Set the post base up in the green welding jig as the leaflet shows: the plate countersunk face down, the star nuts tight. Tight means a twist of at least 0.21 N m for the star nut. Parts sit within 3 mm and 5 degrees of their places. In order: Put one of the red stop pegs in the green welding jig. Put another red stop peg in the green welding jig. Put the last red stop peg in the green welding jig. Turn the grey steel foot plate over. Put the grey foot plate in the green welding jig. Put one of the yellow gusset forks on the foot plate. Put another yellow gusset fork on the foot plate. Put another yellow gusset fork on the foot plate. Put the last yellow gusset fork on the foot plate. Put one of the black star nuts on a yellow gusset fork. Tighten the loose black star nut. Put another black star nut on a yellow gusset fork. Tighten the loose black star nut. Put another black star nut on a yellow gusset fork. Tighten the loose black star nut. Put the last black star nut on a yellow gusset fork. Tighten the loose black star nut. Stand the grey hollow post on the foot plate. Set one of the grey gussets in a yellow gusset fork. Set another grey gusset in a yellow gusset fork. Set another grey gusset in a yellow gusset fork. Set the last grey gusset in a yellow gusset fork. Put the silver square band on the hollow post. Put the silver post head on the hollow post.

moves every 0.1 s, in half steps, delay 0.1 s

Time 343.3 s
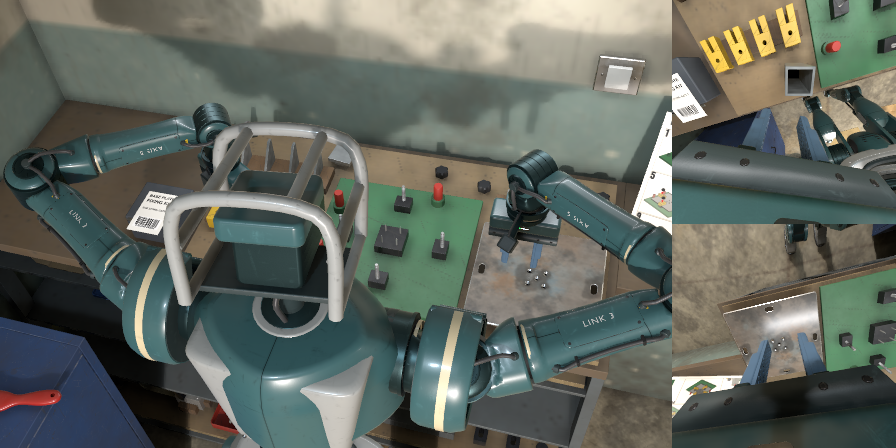C549 R555772450501600501405500530038e596713386 L427770489500600499567499426038e356715463

B476500500
B469500500
B474500500
B487500500
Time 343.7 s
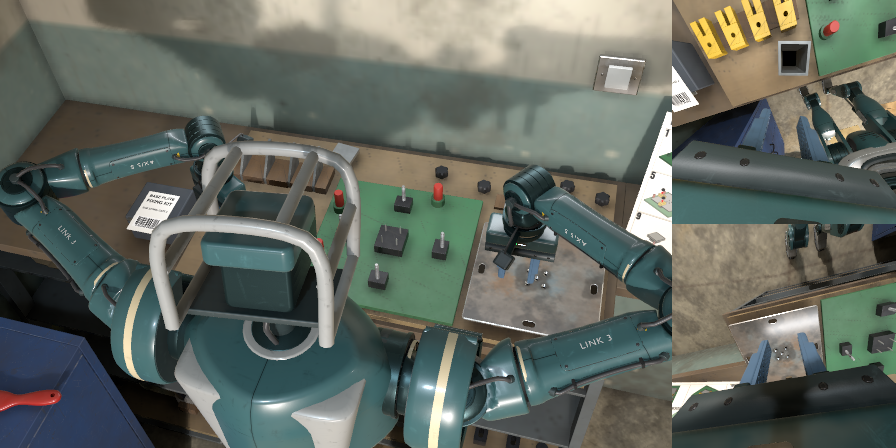C549 R552772440501600501405500530038e593713379 L423770479500600499567499426038e354715456

hold
L503504508498500501500
hold
L498498497
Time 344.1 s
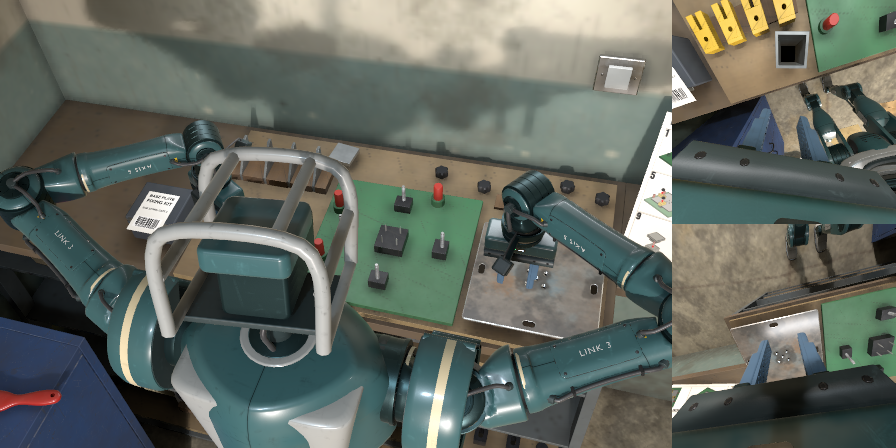C549 R552772439501600500405500530038e592713375 L423771479500600499567499426038e353715452

L499498498
hold
hold
hold
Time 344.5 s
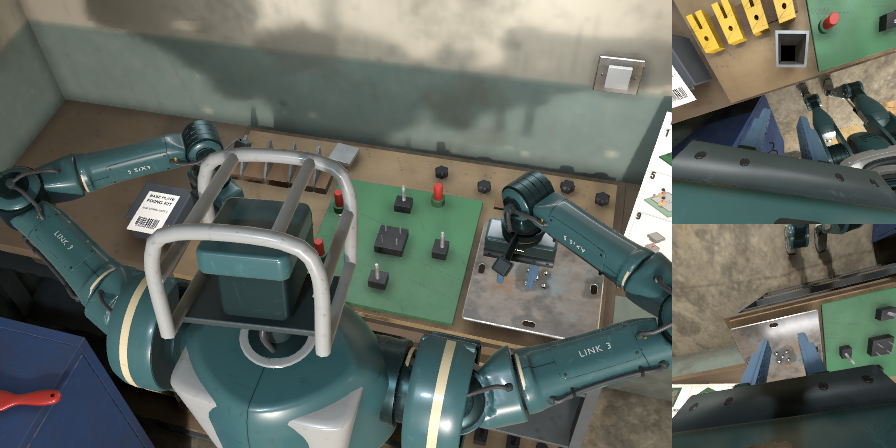C549 R551772439501600501405500530038e592713376 L423770479500600499567499426038e353715453

R490498493500496500479
R478496487500490500500
R464492479500484500500
R453490475500478500500
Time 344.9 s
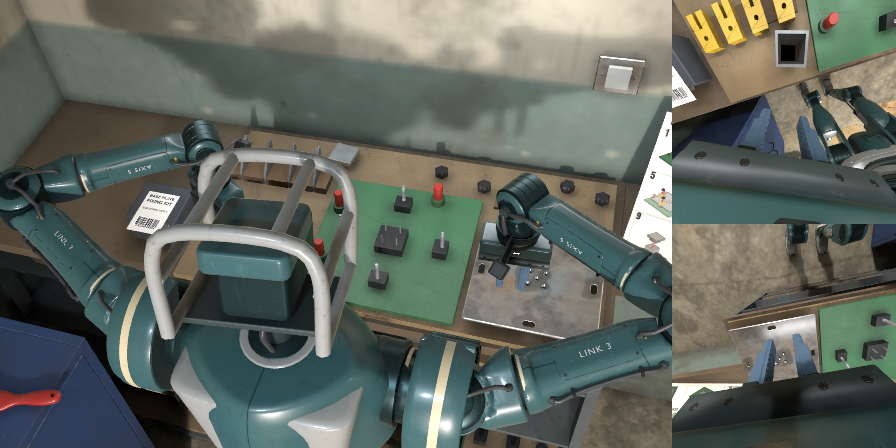C549 R549771438501600501404500527025e592713376 L423770478500600499567499426038e353715453

R449490473500476500500
R451490472500476500500
R460492477500482500500
R472494483500488500500
